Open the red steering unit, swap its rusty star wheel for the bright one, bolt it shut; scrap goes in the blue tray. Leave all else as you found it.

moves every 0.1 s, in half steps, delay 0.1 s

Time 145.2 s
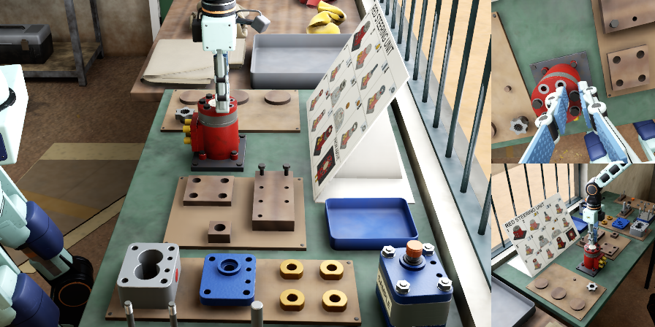C532 R485640531500600500479500402019e420511518

R497500494499618501500
R496502496500618500500
R494502497500618500500
R494500497499602501489
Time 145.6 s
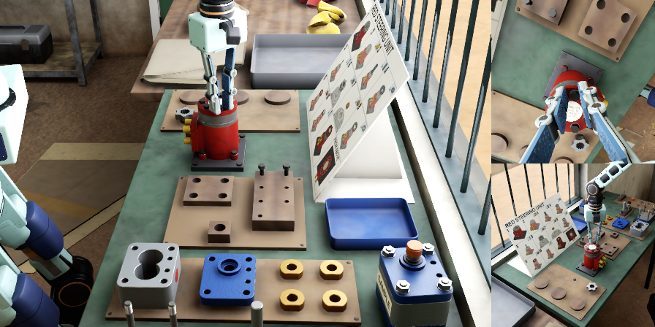C532 R485640530500600501411501455019e418512523

R499500499499520501500
R504500501500428500500
R506498503501388499500
R507498504501382499500
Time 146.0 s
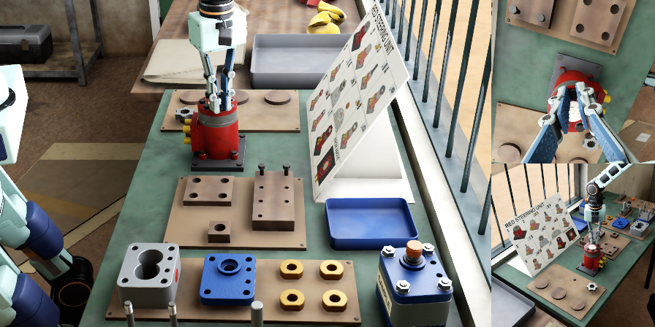C532 R485640531500600500434500425012e419512522

R506498505501382499495
R506498505501380499500
R504498507501380499500
R503498506501382499500
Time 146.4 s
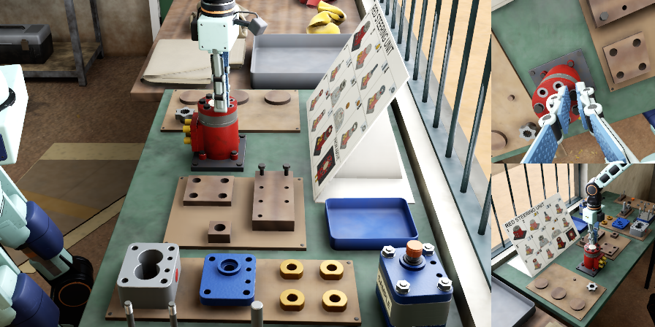C532 R485640532499600500517500402012e421511516

R502498507501382499500
R500498506501388499500
R502498504501432499500
R503498503501486499510
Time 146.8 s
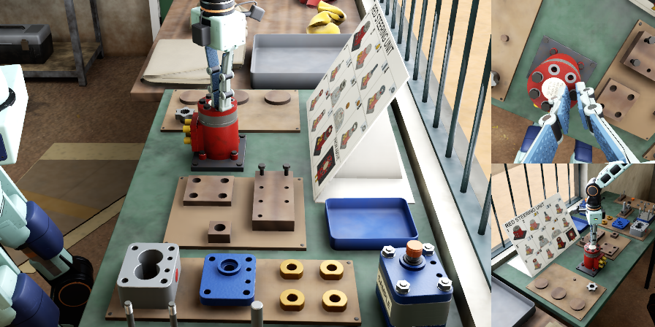C532 R484640533500600500572500431012e422511511

R506498500500546500507
R504500496500594500500
R500502494500614500500
R500500494500618500500
